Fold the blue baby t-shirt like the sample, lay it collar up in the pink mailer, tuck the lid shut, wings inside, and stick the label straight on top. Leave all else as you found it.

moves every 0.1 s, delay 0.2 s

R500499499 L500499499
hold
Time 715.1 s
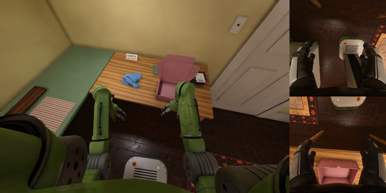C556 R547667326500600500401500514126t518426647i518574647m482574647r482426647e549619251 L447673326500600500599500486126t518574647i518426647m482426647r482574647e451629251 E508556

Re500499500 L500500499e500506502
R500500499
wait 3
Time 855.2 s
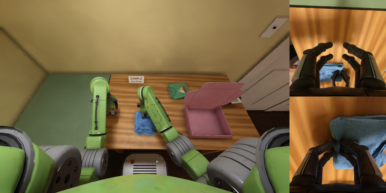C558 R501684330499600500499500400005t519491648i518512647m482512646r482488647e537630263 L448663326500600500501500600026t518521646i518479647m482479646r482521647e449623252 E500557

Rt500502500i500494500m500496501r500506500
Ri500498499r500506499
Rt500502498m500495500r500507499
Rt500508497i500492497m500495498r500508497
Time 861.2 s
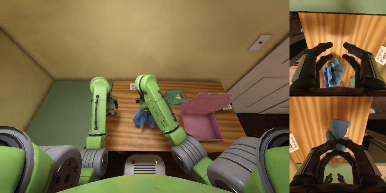C558 R501653320500600500499500400000t518494647i518509647m482507646r482492647e539614258 L448663326500600500501500600026t518521646i518479647m482479646r482521647e449623252 E500557

hold
hold
hold
hold
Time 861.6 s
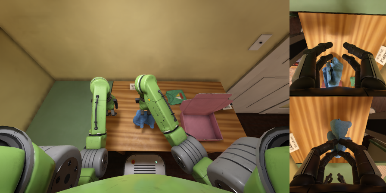C558 R501653320500600500499500400000t518494647i518509647m482507646r482492647e539614258 L448663326500600500501500600026t518521646i518479647m482479646r482521647e449623252 E500557

hold
hold
hold
hold
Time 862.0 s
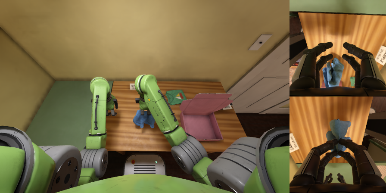C558 R501653320500600500499500400000t518494647i518509647m482507646r482492647e539614258 L448663326500600500501500600026t518521646i518479647m482479646r482521647e449623252 E500557

hold
hold
hold
hold
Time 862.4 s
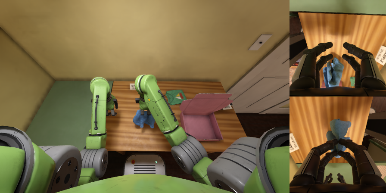C558 R501653320500600500499500400000t518494647i518509647m482507646r482492647e539614258 L448663326500600500501500600026t518521646i518479647m482479646r482521647e449623252 E500557

hold
hold
hold
hold
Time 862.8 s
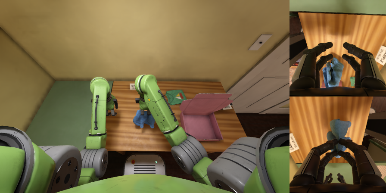C558 R501653320500600500499500400000t518494647i518509647m482507646r482492647e539614258 L448663326500600500501500600026t518521646i518479647m482479646r482521647e449623252 E500557

hold
hold
hold
hold
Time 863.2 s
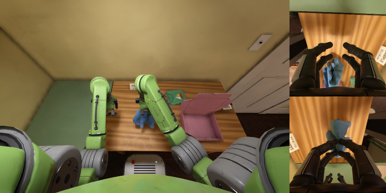C558 R501653320500600500499500400000t518494647i518509647m482507646r482492647e539614258 L448663326500600500501500600026t518521646i518479647m482479646r482521647e449623252 E500557

hold
hold
hold
hold
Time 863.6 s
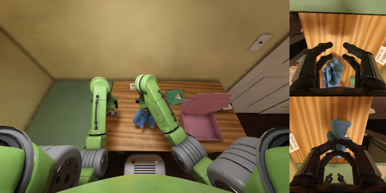C558 R501653320500600500499500400000t518494647i518509647m482507646r482492647e539614258 L448663326500600500501500600026t518521646i518479647m482479646r482521647e449623252 E500557

R501500495501500500500
R500501490502500500500
R500502485503500500500
R500503482503500500500
R500504481503500500500
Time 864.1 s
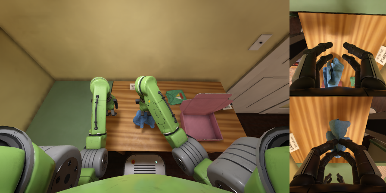C558 R501653318500600502499502400000t518494647i518509647m482507646r482492647e541616254 L448663326500600500501500600026t518521646i518479647m482479646r482521647e449623252 E500557

R501505482504501500500
R500506482504500500500
R500507483504500499500
R500507483503500499500
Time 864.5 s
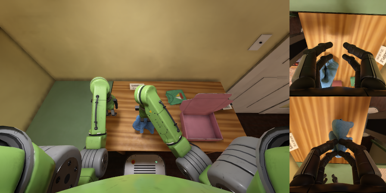C558 R500655311500600508498508400000t518494647i518509647m482507646r482492647e545620247 L448663326500600500501500600026t518521646i518479647m482479646r482521647e449623252 E500557

R500507483503500500500
R500508482503500500500
R501508481503500500500
R501509481503500500500t501530480
